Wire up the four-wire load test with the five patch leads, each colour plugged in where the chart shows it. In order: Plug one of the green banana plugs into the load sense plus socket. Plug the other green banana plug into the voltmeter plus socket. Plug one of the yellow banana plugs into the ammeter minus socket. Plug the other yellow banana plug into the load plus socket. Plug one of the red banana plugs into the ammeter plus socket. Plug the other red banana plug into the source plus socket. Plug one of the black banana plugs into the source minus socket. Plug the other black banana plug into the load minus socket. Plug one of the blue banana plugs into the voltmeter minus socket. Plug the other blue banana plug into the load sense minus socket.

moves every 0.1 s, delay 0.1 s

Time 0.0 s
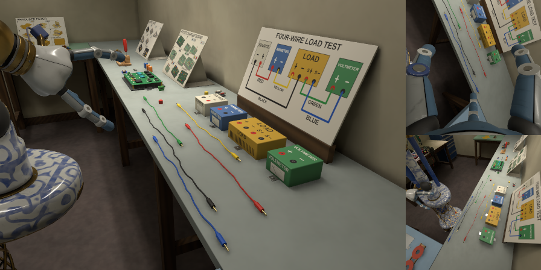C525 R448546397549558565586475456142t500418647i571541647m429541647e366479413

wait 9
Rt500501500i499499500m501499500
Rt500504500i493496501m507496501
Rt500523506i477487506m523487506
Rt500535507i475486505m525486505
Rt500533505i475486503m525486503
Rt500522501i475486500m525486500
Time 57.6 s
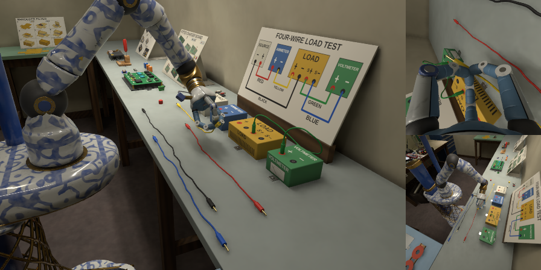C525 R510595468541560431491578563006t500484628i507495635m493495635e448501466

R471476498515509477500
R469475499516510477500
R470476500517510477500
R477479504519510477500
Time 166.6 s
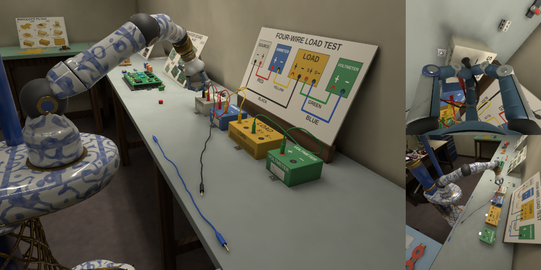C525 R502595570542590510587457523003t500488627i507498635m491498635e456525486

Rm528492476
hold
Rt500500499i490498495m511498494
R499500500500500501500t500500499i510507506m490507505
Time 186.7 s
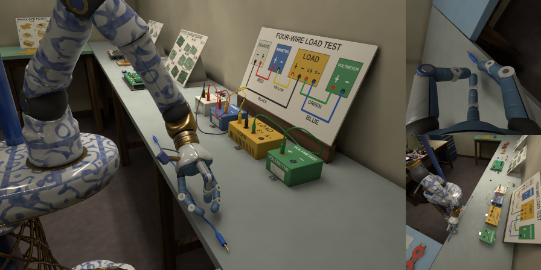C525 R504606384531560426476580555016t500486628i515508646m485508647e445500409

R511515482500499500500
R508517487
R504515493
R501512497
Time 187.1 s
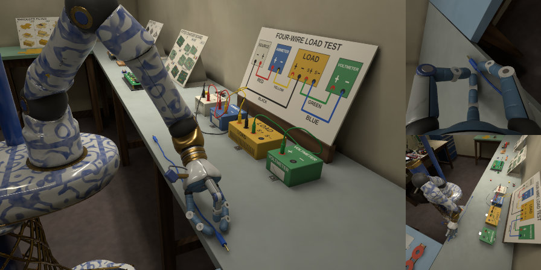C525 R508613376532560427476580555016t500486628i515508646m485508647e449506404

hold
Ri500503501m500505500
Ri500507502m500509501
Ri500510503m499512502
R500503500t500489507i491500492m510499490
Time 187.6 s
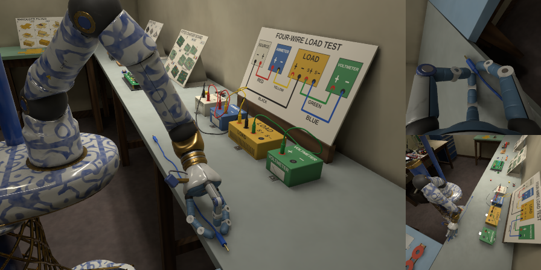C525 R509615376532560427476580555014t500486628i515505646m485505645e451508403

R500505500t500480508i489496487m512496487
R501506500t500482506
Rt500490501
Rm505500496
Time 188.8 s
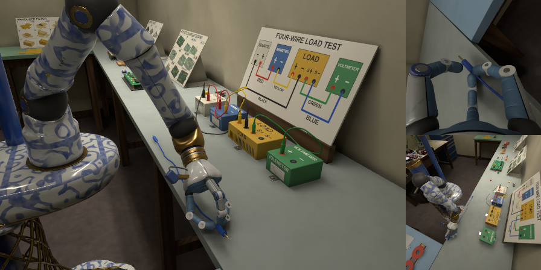C525 R509612376532560427476580555016t500471633i509502636m491502636e449505405

R503486504
R503487503t500497501
R503487503t500499500i490497493m510497493
R503487504t500506498i483493487m516493487
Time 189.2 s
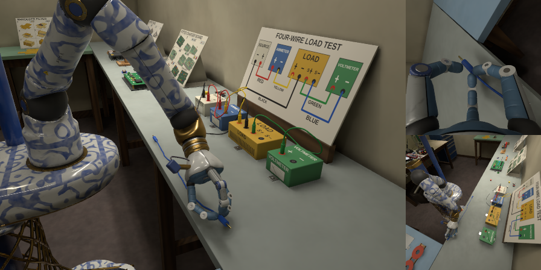C525 R510606378532560427476580555016t500471633i509502636m491502636e446502406

R502488504t500513494i478490479m522490479
R502489503t500512494i477491478m523491479
R502490502t500511494i474492479m527491479
R502491502
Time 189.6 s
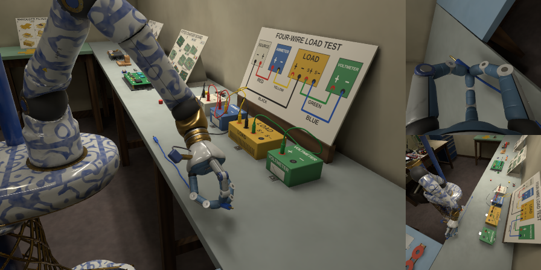C525 R511601379532560427476580555009t500480628i508496633m492497633e444499409

R501495502t500505499
Rt500506498
Rt500507497i474495478m526495478
Rt500508496
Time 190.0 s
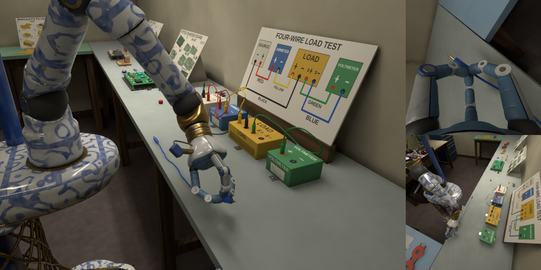C525 R511599380532560427476580555008t500483628i508494634m493494634e443498410

R500500500501500500500
R502498502506501499500
R505495505512501497500
R507493508518502496500
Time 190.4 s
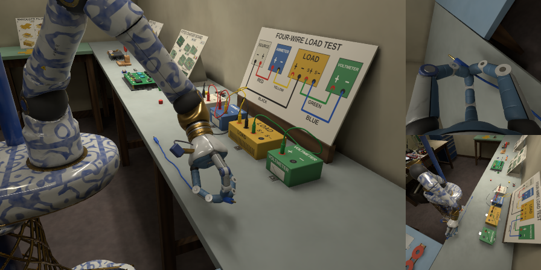C525 R512599380532564430477577560007t500484629i508494635m493495635e442497410

R510491511523503496500e479490493
R514488515527506495500e480493489
R518485518528509493500e484497488
R522482523527511491500
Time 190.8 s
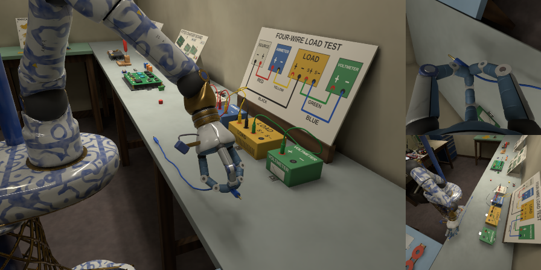C525 R517595386533582453487554583007t500484629i508495635m493495635e433493407

R525480528526514489500
R526480530525516490500
R527479531525518491500
R528479531524519493500
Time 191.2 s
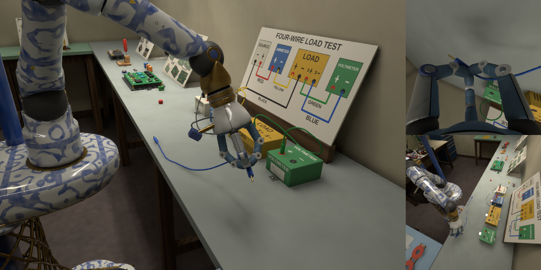C525 R528586399538590477512520597007t500484629i508494635m493495635e431494404

R528479532524519494500e510510492
R528479532524519494500e511510493
R528480531525519495500e512510495
R530487529525519495500e516513494
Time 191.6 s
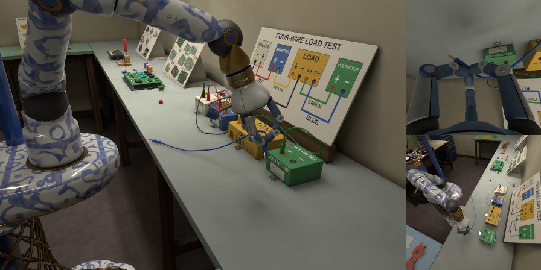C525 R540577413543590498540483590007t500484629i508494635m493495635e435497401

R532495527526517495500
R530502521526514493500
R527506517527511489500
R522508512527508487500
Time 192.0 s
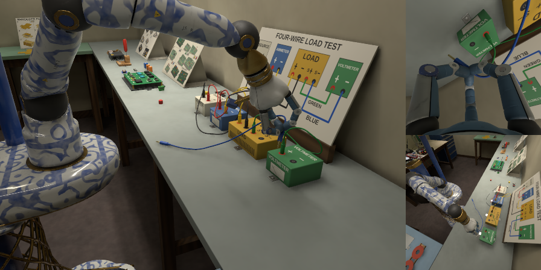C525 R551575423550585517556453569007t500484629i508494635m493495635e442504398

R518509510527505486500
R517512509524503487500
R515515509520501489500
R512517508513500492500
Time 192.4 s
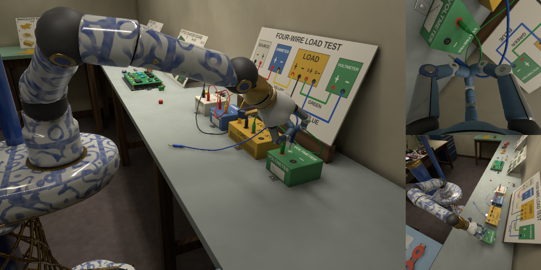C525 R562579429567561542549421537007t500484629i508494635m493495635e443517384

R508516506507500496500
R505512505
R503507503
R501503501500500499500
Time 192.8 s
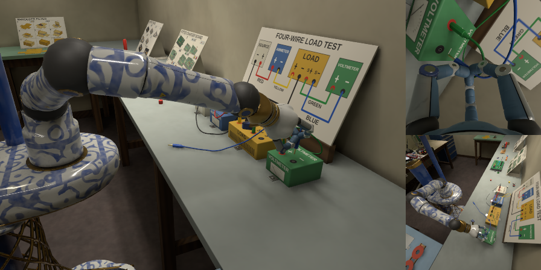C525 R565584431570553548545415529007t500484629i508494635m493495635e446528379

R500502500
hold
hold
hold
hold
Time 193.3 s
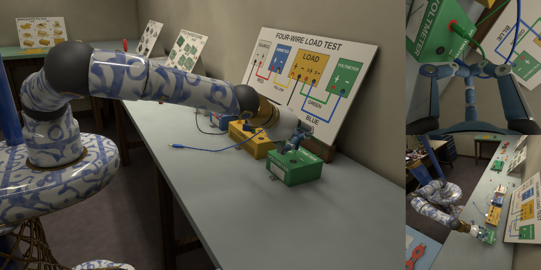C525 R565585432571553548544415529007t500484629i508494635m493495635e446529379

R499504498500500501500
R498508496501499501500
R498508497
R499506499
R500505500
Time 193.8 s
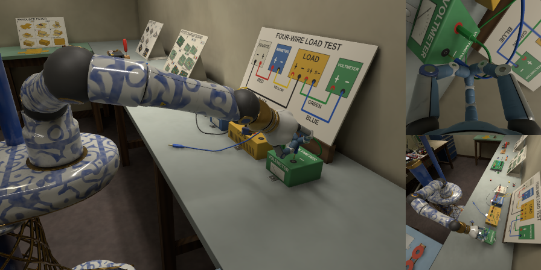C525 R565587431570553549544415528007t500484629i508494635m493495635e446532377

R500504500
R499504499499500501500
R497504498499500502500
R496504497499500502500
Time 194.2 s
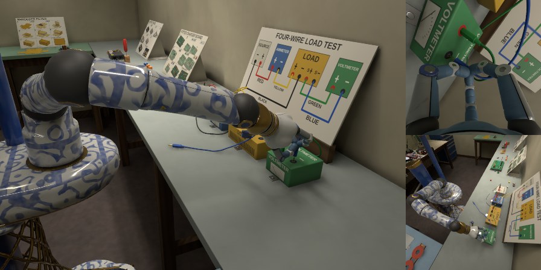C525 R565589431570553549545415529007t500484629i508494635m493495635e446532377

R495505497499500502500
Rm526494477
R499503499499500501500i473494477
hold
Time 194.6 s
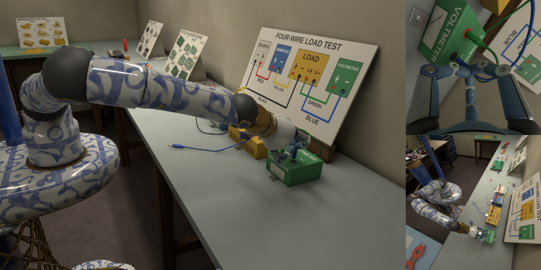C525 R563591430568555548546417530006t500485629i508495635m493496635e446532377

hold
R499500500
hold
hold
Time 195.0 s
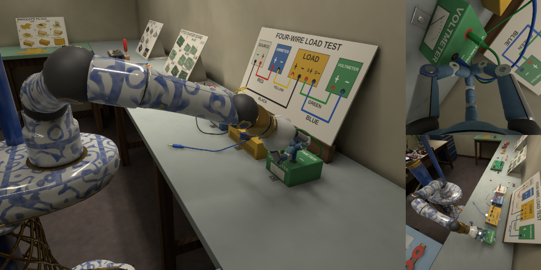C525 R563591429568556547547417530006t500485629i508495635m493495635e446531377

hold
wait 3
R500502500497500505500
R501504501494500509500
R501506501492500511500i473494476
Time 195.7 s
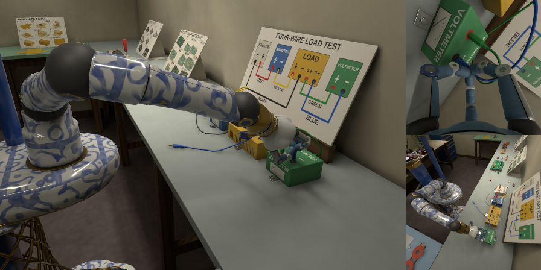C525 R563592430566560546550420532006t500485629i508495635m493496635e447530378

R501507500491500513500
R501509500491501514500
R501511501491501514500t500506496
R502514501491500514500
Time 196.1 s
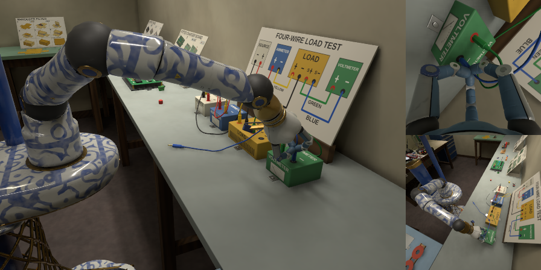C525 R563594430554575538563434541005t500486629i509496636m492497635e452523389

R502513501490500514500
R502516501490500514500
R502518501492500513500
R501519501495500508500i473493477
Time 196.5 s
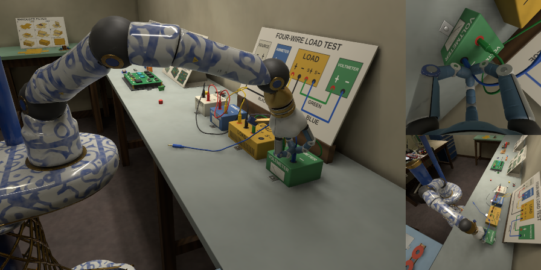C525 R563595430539588527573452548004t500487627i509497635m492497634e460522400

hold
R501512500t500504498i473492478
R501506500
R501501500
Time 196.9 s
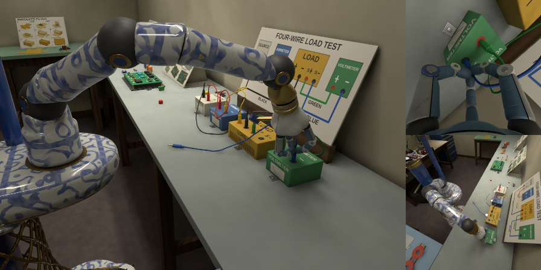C525 R563595430536590525575457549004t500487627i509497634m492498634e462522403

R501497501500500501500
R500496501
Re500501498
Ri473494476
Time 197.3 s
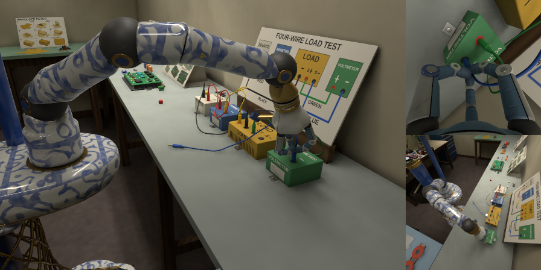C525 R563595430534591525576458550005t500487628i509496635m492496635e462522404

hold
hold
Rt500501500i490498495m510498495
Rt500500499i510506505m490506505
Rt500500499i510507506
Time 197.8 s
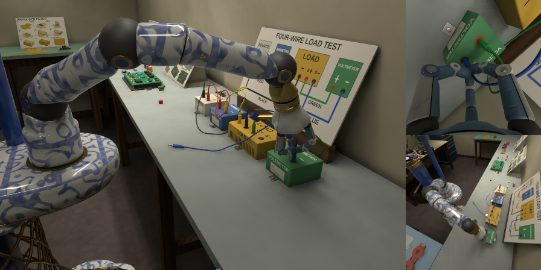C525 R563594430535591525576458549006t500487628i509495636m492496636e462522403

Ri509508505m491508505
Rt500500501i509509506m490509506
Ri501506504m499506504
Ri497504503m503503503
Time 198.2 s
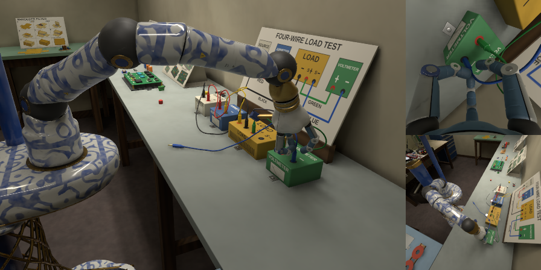C525 R563594430534591525576458550017t500487627i518503642m482504641e462522403

Ri495502502m505501502
Ri497502502m503501502
Rm501501502
Ri499501501
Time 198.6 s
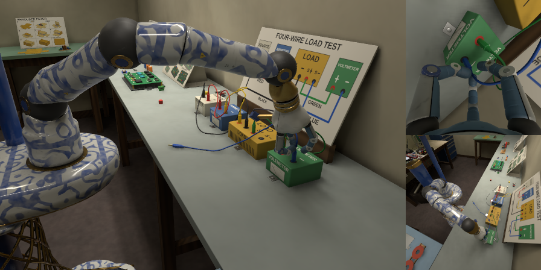C525 R563594430534591525576458550016t500487628i516507645m484508645e462522403

hold
Rm501500500
hold
hold
